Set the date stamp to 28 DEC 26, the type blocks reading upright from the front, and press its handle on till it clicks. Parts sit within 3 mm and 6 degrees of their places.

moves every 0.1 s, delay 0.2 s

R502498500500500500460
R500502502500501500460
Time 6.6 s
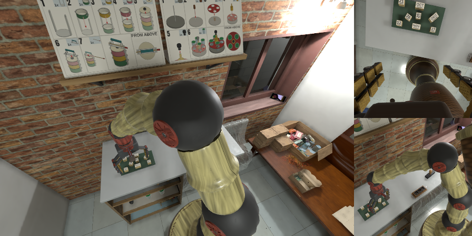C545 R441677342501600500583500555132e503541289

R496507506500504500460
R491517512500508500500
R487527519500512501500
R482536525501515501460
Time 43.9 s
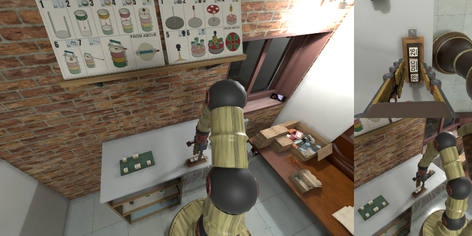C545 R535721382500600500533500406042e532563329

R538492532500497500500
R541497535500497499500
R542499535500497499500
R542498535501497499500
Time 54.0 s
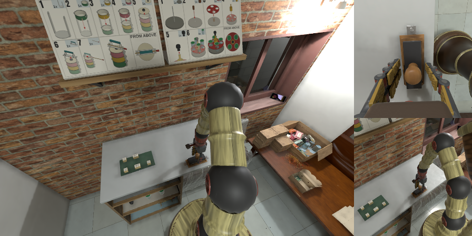C545 R533727380500600500533500405060e531565330

R500453499
R500451499
R500451499
R500456499
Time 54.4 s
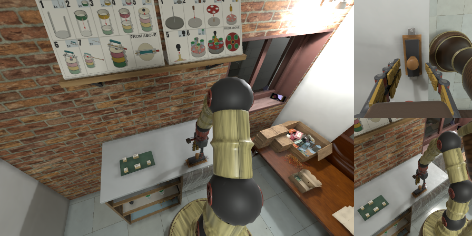C545 R533710380500600501533501405060e531555319

R500463499
R499474500
R499485499
R500493500
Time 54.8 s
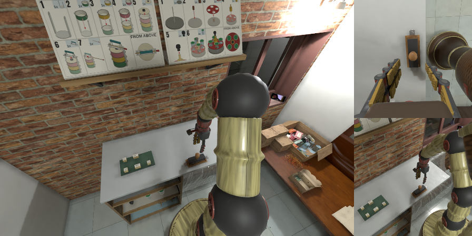C545 R533692381500600501533501405060e530547307

hold
hold
R500499498
hold
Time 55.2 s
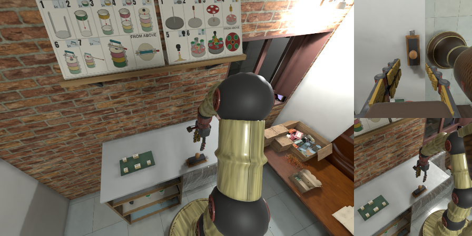C545 R533688381500600500533500405060e530546305

hold
hold
hold
hold
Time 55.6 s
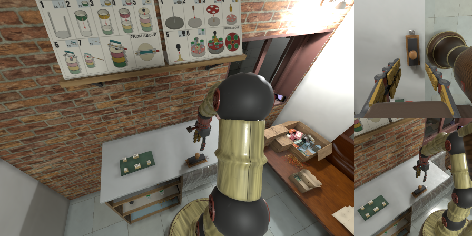C545 R533688381500600500533500405060e530546305

hold
hold
hold
hold
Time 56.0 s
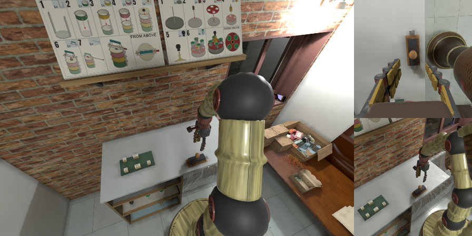C545 R533688381500600500533500405060e530546305

done
